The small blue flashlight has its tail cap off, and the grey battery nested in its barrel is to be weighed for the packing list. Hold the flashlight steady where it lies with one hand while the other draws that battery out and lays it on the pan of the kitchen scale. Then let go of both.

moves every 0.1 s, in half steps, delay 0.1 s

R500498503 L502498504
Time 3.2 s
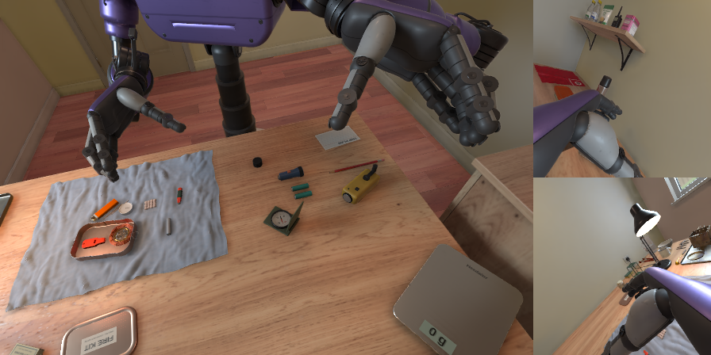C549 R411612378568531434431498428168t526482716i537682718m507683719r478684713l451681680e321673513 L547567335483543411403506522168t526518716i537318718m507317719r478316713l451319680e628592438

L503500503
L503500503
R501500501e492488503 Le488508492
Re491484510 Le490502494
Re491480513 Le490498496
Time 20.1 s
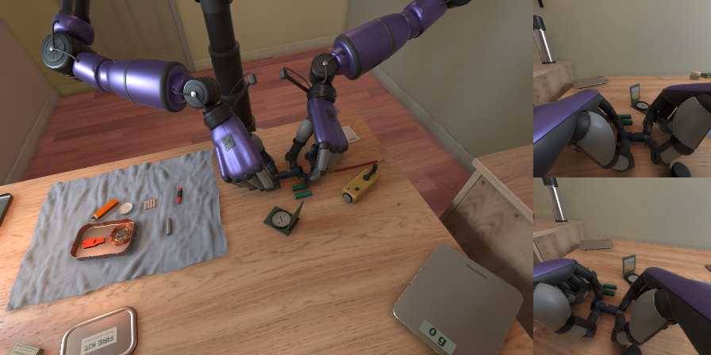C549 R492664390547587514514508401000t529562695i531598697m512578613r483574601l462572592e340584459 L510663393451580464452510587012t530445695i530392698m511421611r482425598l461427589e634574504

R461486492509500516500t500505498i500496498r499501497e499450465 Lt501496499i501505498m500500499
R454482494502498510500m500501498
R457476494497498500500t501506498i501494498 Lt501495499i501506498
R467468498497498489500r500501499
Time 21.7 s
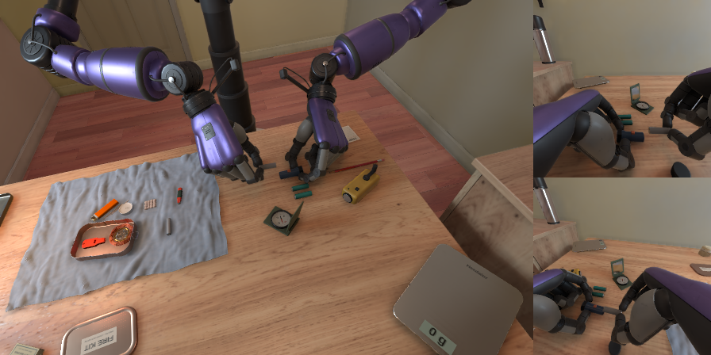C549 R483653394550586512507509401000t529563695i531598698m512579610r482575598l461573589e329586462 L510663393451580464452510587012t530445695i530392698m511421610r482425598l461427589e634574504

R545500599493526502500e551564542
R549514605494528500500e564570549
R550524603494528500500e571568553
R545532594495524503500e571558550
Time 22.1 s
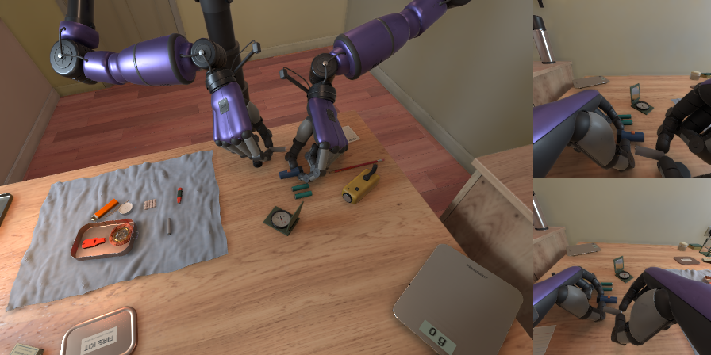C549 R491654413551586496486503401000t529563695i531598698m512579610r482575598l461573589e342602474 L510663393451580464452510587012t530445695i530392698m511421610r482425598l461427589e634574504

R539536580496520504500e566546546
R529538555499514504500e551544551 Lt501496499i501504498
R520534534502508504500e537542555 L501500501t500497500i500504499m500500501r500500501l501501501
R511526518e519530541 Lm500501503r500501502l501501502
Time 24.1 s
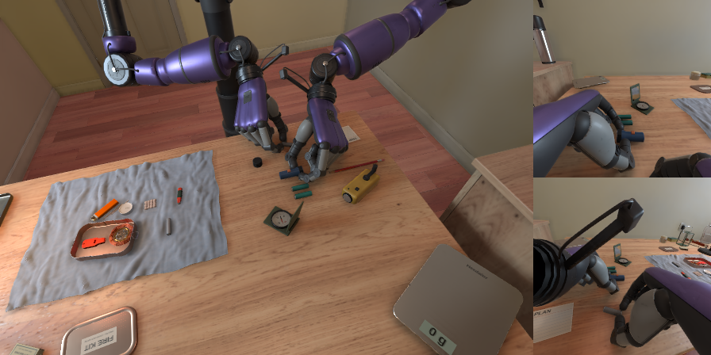C549 R499665429546588486471500404012t529554696i530607698m512578614r482573601l461571592e357617494 L510663393451580464452510587012t530445695i530392698m511421610r483425599l462427590e634574504

Rt500497501i499508500m499500510l501499503
Rt500498499i500501500m499498510r500498511l502497509
Ri500497501m500499508
Rt500502499i499500500
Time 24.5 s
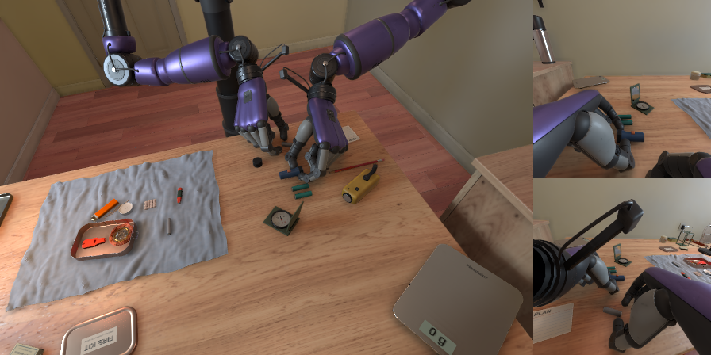C549 R499665429546588486471500404021t529549696i529617697m511576628r483571613l462568601e357617494 L510663393451580464452510587012t530445695i530392698m511421610r483425599l462427590e634574504

Rt500506499i500499499m500500499r500500499l501501500
Rt500508499i500497498m500499494r500500495l501501495
R500496503t500506499e493504505
R499490501i500497499m500500494r500500495l501501496e495508512
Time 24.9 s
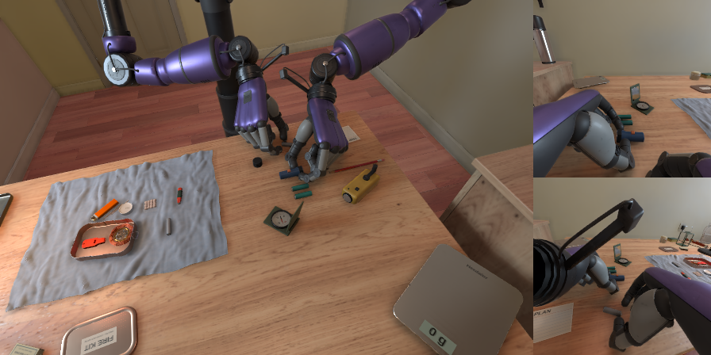C549 R499665429546588486471500404014t529555694i529614696m511575626r483571612l463569601e358618495 L510663393451580464452510587012t530445695i530392698m511421610r483425599l462427590e634574504

R497482500m500500494r500501495l501501496
R497474497t500494502i500500502m500501507r500500505l500499505
R495460488499496499500r500500504l501498505
R491450474500490497500t500495501m500500504l500498505
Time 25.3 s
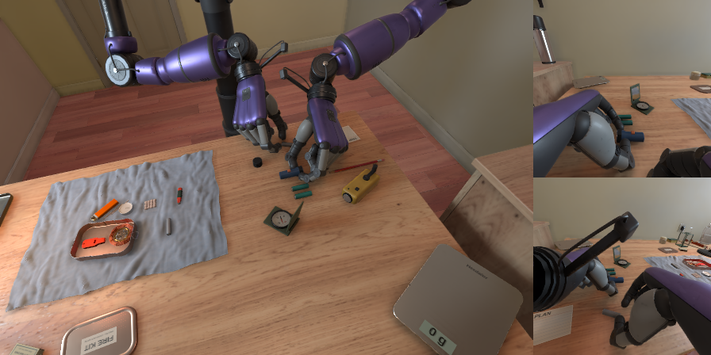C549 R498660428546587486471500404014t529554695i530613697m511575625r483570611l463569601e357618495 L510663393451580464452510587012t530445695i530392698m511421610r483425599l462427590e634574504

R487450448500484497500m500501502r500500503l500500502e452464446
R487458424500476494500e437452433
R487472406500470492500e428444431
R487486397500468492500e428440433
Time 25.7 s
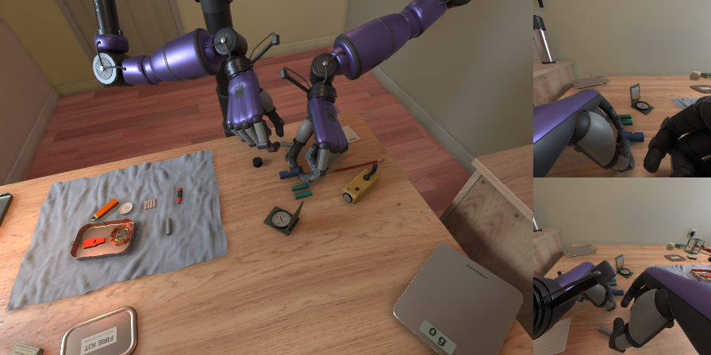C549 R496651415550586493486500401017t529551696i530613698m511576629r483570616l462568604e347609482 L510663393451580464452510587012t530445695i530392698m511421610r483425599l462427590e634574504

R491494396498468490500m500500501e441436434 Lt501493498i501507497r499499499l500500499
R494504401498472493500e461438439
R504524429496482502500e497456455
R515542465495492509500e527480476
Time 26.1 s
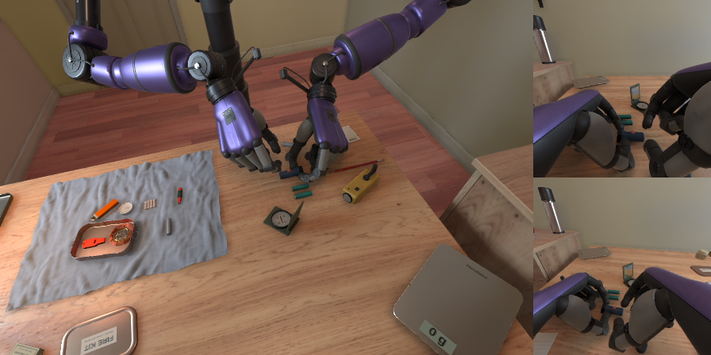C549 R496652394552585507510502401017t530551696i530613698m511576630r483570616l462568604e341595468 L510663393451580464452510587012t530445695i530392698m511421610r482425598l461427589e634574504

R518544492494500510500e535502497
R513536501492504509500e530510505
R506526505e519510506
R503520505496504502500
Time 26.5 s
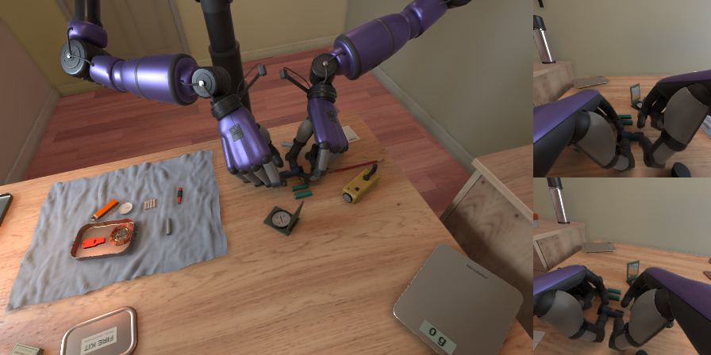C549 R498661392545589507513501401017t530551696i530613698m511576630r483570616l462568604e347596468 L510663393451580464452510587012t530445695i530392698m511421610r482424598l461427589e634574504

R502512504
R503506503499502501500
hold
hold
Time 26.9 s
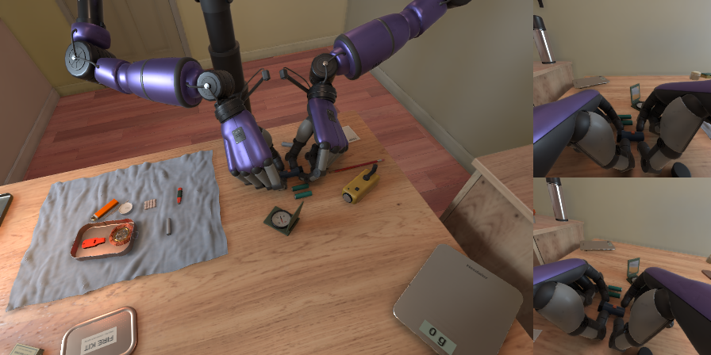C549 R499664392545589505512500401017t530551696i530613698m511576630r483570616l462568604e348597469 L510663393451580464452510587012t530445695i530392698m511421610r482424598l461427589e634574504

R500500503
hold
Rt500504500i500496500
R500498500t500505500i500495500
Ri501495500
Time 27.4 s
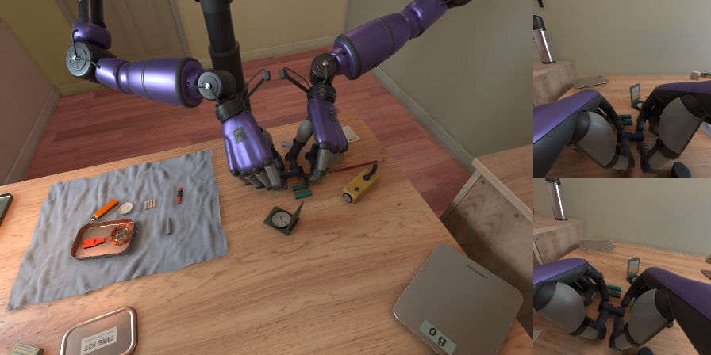C549 R499664392545589505512500401015t530553696i530611698m511576630r483570616l462568604e348597469 L510663393451580464452510587012t530445695i530392698m511421610r482424598l461427589e634574504

Rt500503500i501495500
Ri501494500
Rt500502500i500495500
Rt500502500i500500499 Lt500494498i501506498
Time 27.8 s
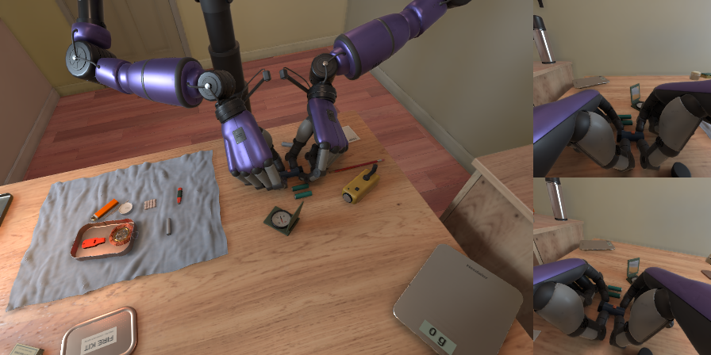C549 R498664391545589505512500401008t530557696i531606699m511576630r483570616l462568604e348597469 L510663393451580464452510587012t530445695i530392698m511421610r482424598l461427589e634574504

Rt500503500
Rt500503500 Lt501493498i501507497
Rt500500499i500496499m500500499r500500499l501500499 Lt501495499i501505498
Rt500502499i500492498m500500495r500500495l501501496 Lt500498499i500502499
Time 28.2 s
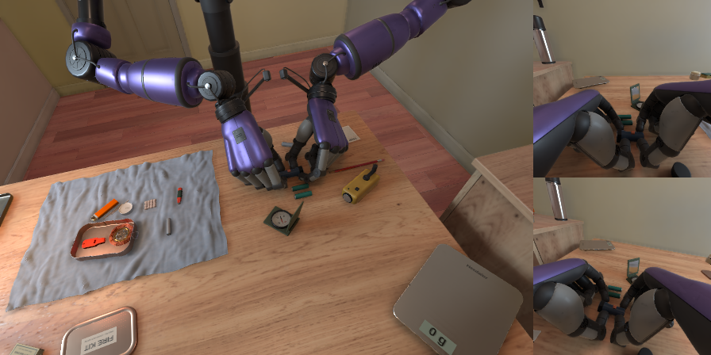C549 R499664392545589505512500401006t530559696i531607698m511576630r483570616l463568604e348597469 L510663393451580464452510587012t530445695i530392698m511421610r482424598l461427589e634574504

Rt500504498i501490497m500499494l501501495 Lt500501500i500499500l500500501
Ri501492497m500499494r500500495l501501495 Lt500502500i500498500l500500501
Rt500507498m500500494r500500495l501501496 Lt500503500i499497500l501500500
Rm500500494r500501495l501501496 Lt500504500i499496500l501500500
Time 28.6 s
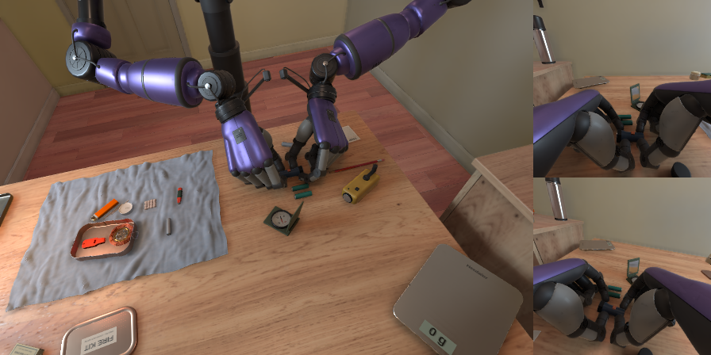C549 R499664391545589505511500401004t529559695i531603697m511575622r483570609l463570598e348597469 L510664393451580464452510587015t530447695i530390698m511421610r482424598l460427589e634574504

Rt501507498m500500495r500501495l501501496
Rm500500495r499501495l500501496 Li500498500m500501505r500501503l501501503
Rm500500495r499501495l500501496 Li500499500m500502512r501504510l501504508
Rm500500495r499501495l500501496 Li500499500m500503513r501502507l501502506
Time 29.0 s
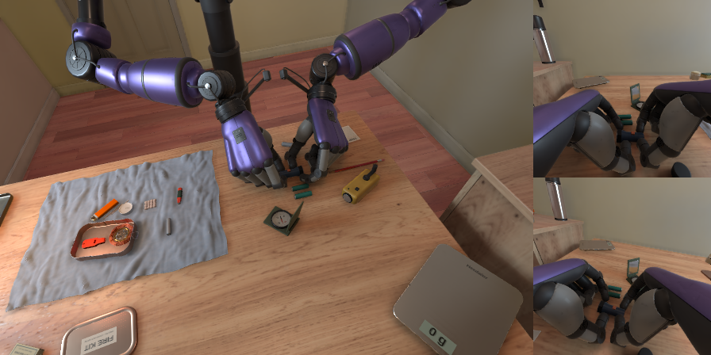C549 R499664391545589505511500401004t530559696i531603697m511576615r483571603l462571593e348597469 L510664393451580464452510587020t529450695i529387698m511423615r482426602l461428592e634574504

Rm500501496l500501496 Lt500499500m500501512r501505507l501503508
Ri501494498m500502497r500502497l500501497 Lm499500508r501503506l501501507
Lm499499506r500503506
Rm500502498r499503498l500501499 L502494504l501500503
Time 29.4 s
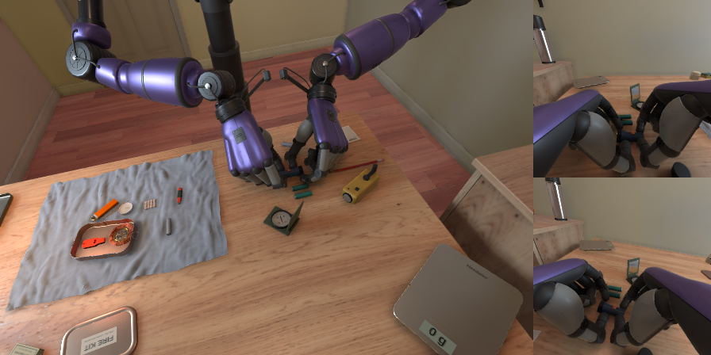C549 R499664391545589505511500401005t530559695i531603698m511577611r483573599l462572589e348597469 L510664393451580464452510587019t529450695i529386698m511424628r483431611l462431602e634574504

L503490503r499500503l501500502
L504482504m500500501r500499503
L504476504
L507462507501502499500r500499502
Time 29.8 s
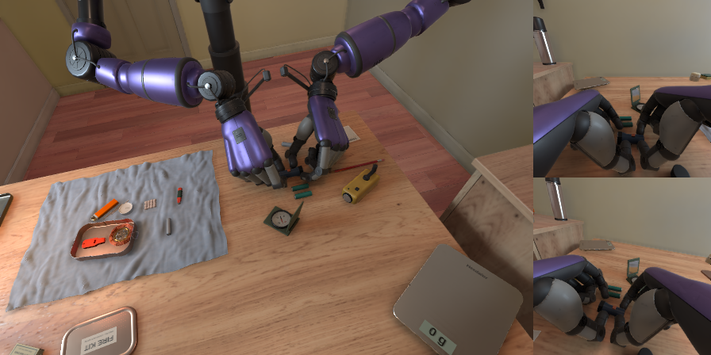C549 R499664391545589505512500401006t530559695i531603698m511579609r482574598l461573589e348597469 L511660393451580464452510587019t529449695i529385698m511424629r483430615l462431604e635572503

L511450512501506499500e523452456
L507454522503518500500e536418441
L503470535504528501500e540394434
L499484540503532503500e530396433
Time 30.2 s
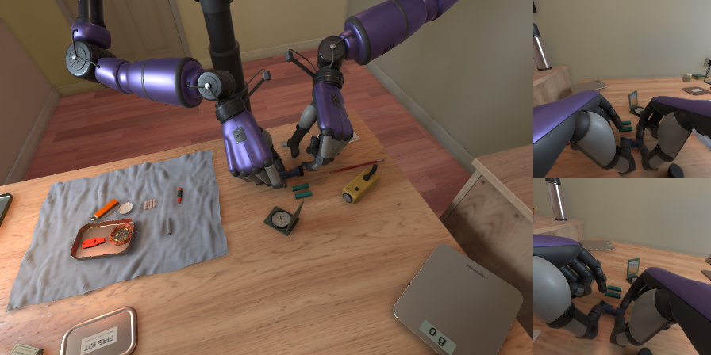C549 R499664392545589505512500401006t530559695i531603698m511579609r482574598l461573589e348597469 L511651398447580472463508593019t529449695i529385698m511424629r483430616l462431604e644553494

L498494541503532503500
L498500544507532501500
L501498544507534501500
L500500545506534500500
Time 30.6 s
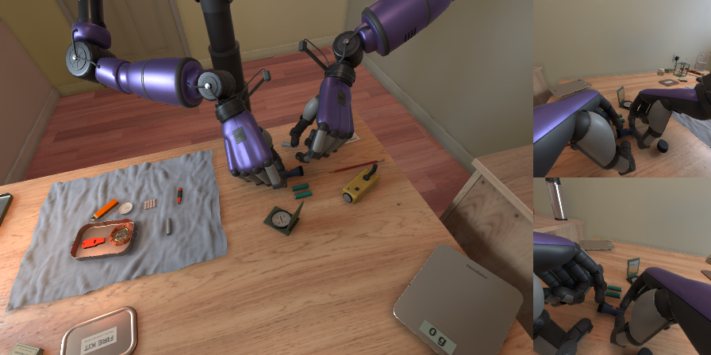C549 R499664391545589505512500401006t530559695i531603698m511579609r482574598l461573589e348597469 L509650408441580489487504599019t529449695i529385698m511424629r483430616l462431604e647529479

L500506551507532498500
L499514558507530495500
L498522562504528493500
L500522554502518491500
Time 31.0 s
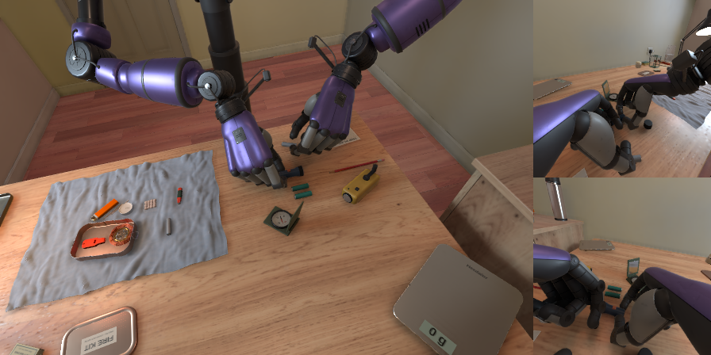C549 R498664391545589505511500401006t530559695i531603698m511579609r482574598l461573589e348597469 L507654420443582506511501599019t529449695i529385698m511424629r483430616l462431604e646520470

L502520542501508493500
L504514528501502496500
L505510518500500497500
hold
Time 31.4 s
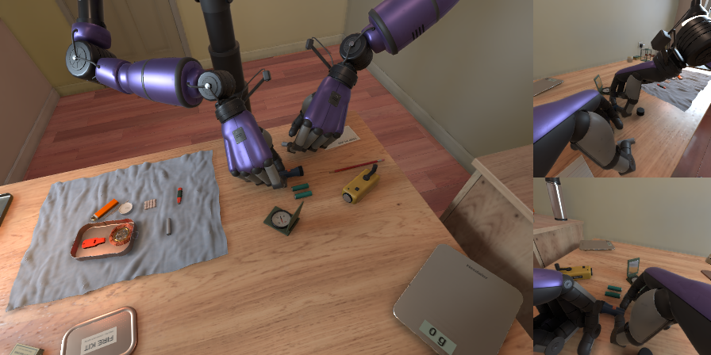C549 R498664391545589505511500401006t530559695i531603698m511579609r482574598l461573589e348597469 L506659426446584508514500599019t529449695i529385698m511424629r483430616l462431604e647526476

hold
hold
hold
hold
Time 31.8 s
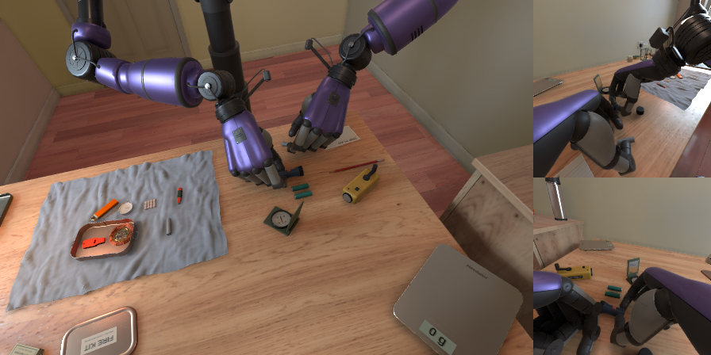C549 R498664391545589505512500401006t530559695i531603698m511579609r482574598l461573589e348597469 L506659426446584508515500599019t529449695i529385698m511424629r483430616l462431604e647527477

L506502505500500497500t500496500i500504500
L505508507500500494500t500495500i500505500
L503512505500500492500i500505500
L502516504498500493500t500499500i500502499r500500499
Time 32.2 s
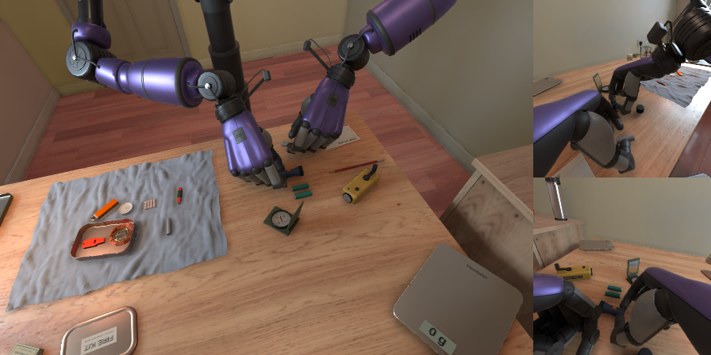C549 R498664391545589505511500401006t530559695i531603698m511579609r482574598l461573589e348597469 L506661427450586508514499599013t529445695i530389698m511424629r483430616l462431604e647531479

L500516506498502496500i500502499r499500500
L503512505t500501500i500503499r500500499
L506506505499500499500t500498499i501506498m500499496r500499496l501500497
L504504504t500499500i500501500m500499501r500499500l501500500
